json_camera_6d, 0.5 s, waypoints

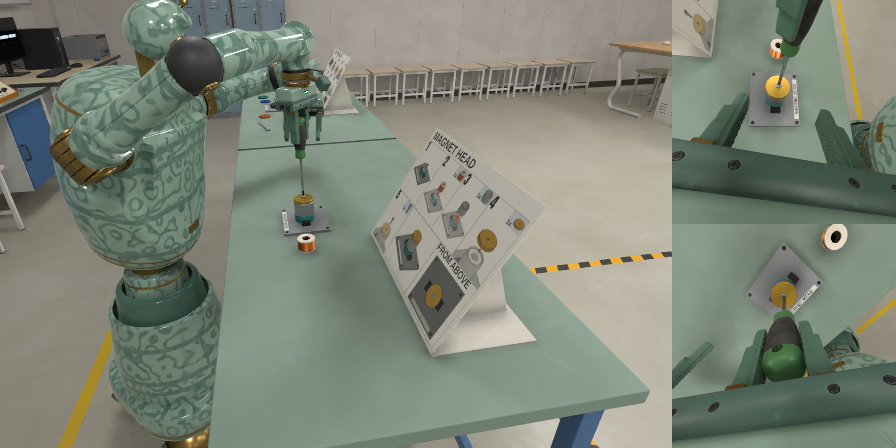R -88 -213 1032, 2 88 47, -45 43 -78, 32. L -90 -236 1132, 0 95 -32, -100 1 3, 72. Base. Camera 540, -2 -88 -48
{"right": {"position": [-0.088, -0.213, 1.032], "rotation": [0.893, 0.194, -0.407, -0.450, 0.430, -0.783], "gripper": 0.032}, "left": {"position": [-0.090, -0.236, 1.132], "rotation": [-0.029, -0.323, -0.946, -1.000, 0.006, 0.029], "gripper": 0.072}, "base": [0.000, 0.000, 0.000]}

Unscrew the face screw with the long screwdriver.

{"right": {"position": [-0.088, -0.213, 1.031], "rotation": [0.065, 0.473, -0.879, -0.998, 0.052, -0.046], "gripper": 0.000}, "left": {"position": [-0.090, -0.235, 1.132], "rotation": [-0.029, -0.323, -0.946, -1.000, 0.006, 0.029], "gripper": 0.072}, "base": [0.000, 0.000, 0.000]}
